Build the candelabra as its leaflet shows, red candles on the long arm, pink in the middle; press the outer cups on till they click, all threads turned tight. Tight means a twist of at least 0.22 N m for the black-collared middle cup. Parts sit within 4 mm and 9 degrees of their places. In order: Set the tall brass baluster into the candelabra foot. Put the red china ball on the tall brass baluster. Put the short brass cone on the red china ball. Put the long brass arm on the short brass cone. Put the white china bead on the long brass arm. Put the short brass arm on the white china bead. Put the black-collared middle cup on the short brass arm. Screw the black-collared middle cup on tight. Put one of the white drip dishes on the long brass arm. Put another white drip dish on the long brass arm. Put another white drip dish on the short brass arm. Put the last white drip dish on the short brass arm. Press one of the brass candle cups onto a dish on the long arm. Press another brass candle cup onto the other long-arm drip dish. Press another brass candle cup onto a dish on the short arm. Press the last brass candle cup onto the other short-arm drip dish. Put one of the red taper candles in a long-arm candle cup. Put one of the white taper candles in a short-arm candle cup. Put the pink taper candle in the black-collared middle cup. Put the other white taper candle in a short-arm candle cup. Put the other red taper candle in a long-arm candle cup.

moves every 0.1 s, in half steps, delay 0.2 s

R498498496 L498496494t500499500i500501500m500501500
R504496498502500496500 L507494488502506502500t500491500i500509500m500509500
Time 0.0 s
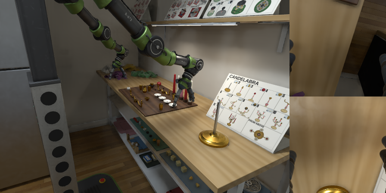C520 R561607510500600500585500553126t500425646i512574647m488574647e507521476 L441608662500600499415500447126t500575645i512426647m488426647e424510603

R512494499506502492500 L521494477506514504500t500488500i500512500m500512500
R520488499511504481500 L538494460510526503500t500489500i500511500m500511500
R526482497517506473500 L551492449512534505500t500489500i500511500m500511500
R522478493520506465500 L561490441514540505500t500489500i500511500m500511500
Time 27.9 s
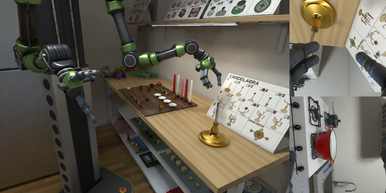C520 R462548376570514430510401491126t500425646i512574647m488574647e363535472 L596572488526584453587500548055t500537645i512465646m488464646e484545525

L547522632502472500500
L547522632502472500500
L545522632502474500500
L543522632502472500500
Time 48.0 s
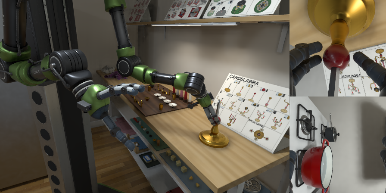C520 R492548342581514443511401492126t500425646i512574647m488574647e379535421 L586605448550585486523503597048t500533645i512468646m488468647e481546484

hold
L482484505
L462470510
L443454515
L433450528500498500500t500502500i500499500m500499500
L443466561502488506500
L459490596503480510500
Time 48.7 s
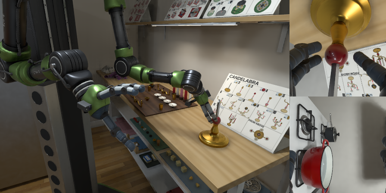C520 R492548342581514443511401492126t500425646i512574647m488574647e379535421 L580600450550585486523503597048t500533645i512468646m488468647e474548488

L474510622503472514500
L479520633503470516500
L481522635503468516500
L481522637503468516500
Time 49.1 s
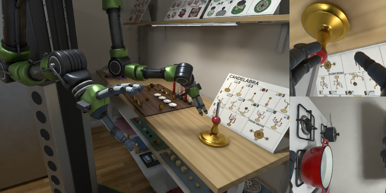C520 R492548342581514443511401492126t500425646i512574647m488574647e379535421 L573598466547588492512503599050t500535645i512467646m488467647e468548493

L477520635501468516500
L473520636501468516500
L465520632501468516500
L459522630499468516500
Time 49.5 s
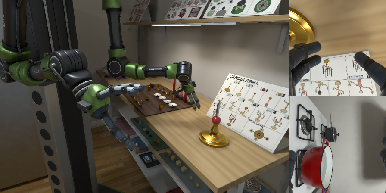C520 R492548342581514443511401492126t500425646i512574647m488574647e379535421 L570602489538592500493503600051t500535645i512467646m488467647e466548494

L449522627499468516500
L442520625499470516500
L432520620499470516500
L426520616497470514500
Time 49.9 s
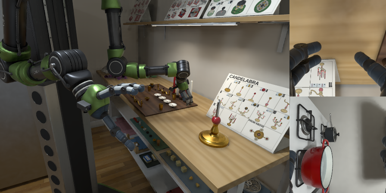C520 R492548342581514443511401492126t500425646i512574647m488574647e379535421 L562606512529596505474502597051t500535645i512467646m488467647e464548494

L418520610497470514500
L411518607497472514500
L405518601497474512500
L403518597497474512500
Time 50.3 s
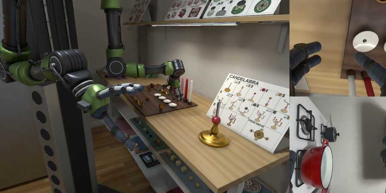C520 R492548342581514443511401492126t500425646i512574647m488574647e379535421 L550610532519598507458502591051t500535645i512467646m488467647e462548493

L401518595495474512500
L399518595495474512500
L397518596495474512500
L399518593495474512500
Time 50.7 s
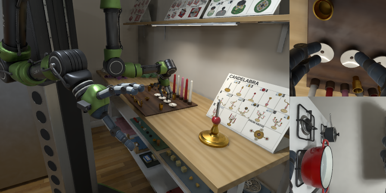C520 R492548342581514443511401492126t500425646i512574647m488574647e379535421 L533613548511599506444502583051t500535645i512467646m488467647e460548492

L401516591495476512500
L406516587495478510500
L420514574494480508500
L439510557496484506500
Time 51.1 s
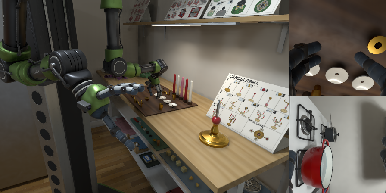C520 R492548342581514443511401492126t500425646i512574647m488574647e379535421 L516616564504600502433501574051t500535645i512467646m488467647e463548492

L464506534
hold
L494500504
hold
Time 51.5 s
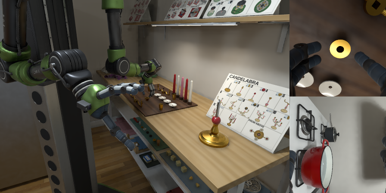C520 R492548342581514443511401492126t500425646i512574647m488574647e379535421 L506618574501600500426501568051t500535645i512467646m488467647e465548495

hold
hold
L500516498500500502500
L502532498t500496500i500503500m500504500
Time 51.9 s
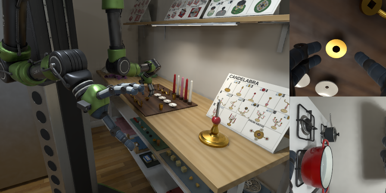C520 R492548342581514443511401492126t500425646i512574647m488574647e379535421 L506618574501600500426500568051t500535645i512467646m488467647e465548495

L502546498t500488500i500511500m500512500
L500544498m500512500
L500532500t500488500i500511500m500511500
Lt500499499i500501500m500502499
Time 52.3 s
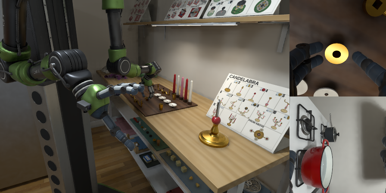C520 R492548342581514443511401492126t500425646i512574647m488574647e379535421 L506624574500600500426500568034t500526645i512474646m488475647e466548496

L500504500500500500500t500494498i500503499m500505498
Lt500489495i500506497m500509496
Lt500486495i500509497m500511497
Lt500486495i500511497m500513496
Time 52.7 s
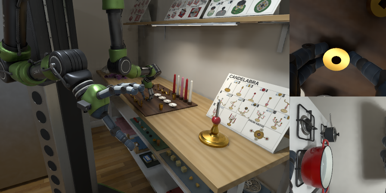C520 R492548342581514443511401492126t500425646i512574647m488574647e379535421 L506627574500600500426500568025t500521644i512479645m488479646e467548497

Lt500491497m500511497
Lt500492498i500506499m500513496
hold
hold
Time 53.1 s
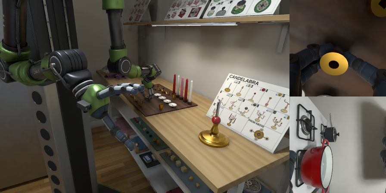C520 R492548342581514443511401492126t500425646i512574647m488574647e379535421 L506627574500600500426500568013t500514642i512486644m488482645e467548497

Lt500493498m500511497
L498498498t500494499i500502500m500510498
L498488498t500495499i500501500m500509498
L498478498t500496499i500500501m500507498
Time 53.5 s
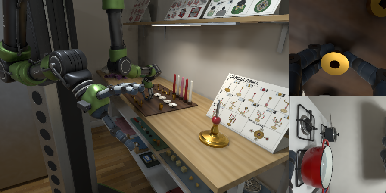C520 R492548342581514443511401492126t500425646i512574647m488574647e379535421 L506627574500600500426500568013t500515643i512487644m488483646e467548497

L500470500t500498500i500499501m500505499
L500468498t500500501i500498500m500503499
L500476500t500502501i500497500m500502499
Lm500501499
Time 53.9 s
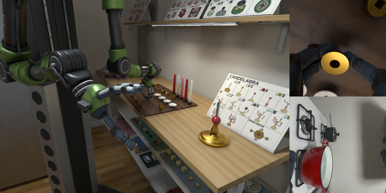C520 R492548342581514443511401492126t500425646i512574647m488574647e379535421 L506622574500600500426500568015t500516644i512485645m488482646e466548496

Lt500501500i500497501
Li500499501m500502500
Lt500498500i500500501m500503500
L498498498t500497499i500502500
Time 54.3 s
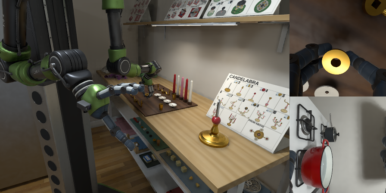C520 R492548342581514443511401492126t500425646i512574647m488574647e379535421 L506621574500600500426500568019t500519645i512482646m488482646e466548496

L503494490500504500500
L515486473500510500500t500498500i500501500
L531476448498518500500t500499500
L548466423498526500500m500502499
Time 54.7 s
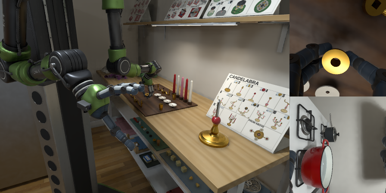C520 R492548342581514443511401492126t500425646i512574647m488574647e379535421 L507620572500600500428500569018t500518645i512483646m488483647e465548495

L561460405496532500500t500499500i500499500
L567456394496536500500t500501500
L570454390496538500500m500501500
L570452388496540500500
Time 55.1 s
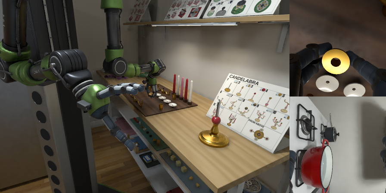C520 R492548342581514442511401492126t500425646i512574647m488574647e379535421 L517614558499600499441500580018t500518645i512483646m488483646e461548491

L572452388496540500500t500499500
L570452388494540502500
L570452388494540502500
L572452388494540502500
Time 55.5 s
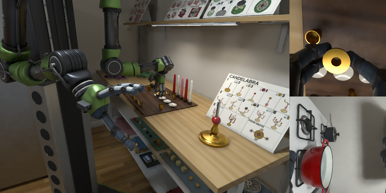C520 R492548342581514442511401492126t500425646i512574647m488574647e379535421 L529606539497600498461501592020t500519646i512482646m488482647e457548491

L572452388496540500500
L572452388496540500500
L572452388496538502500
L572452388494538502500
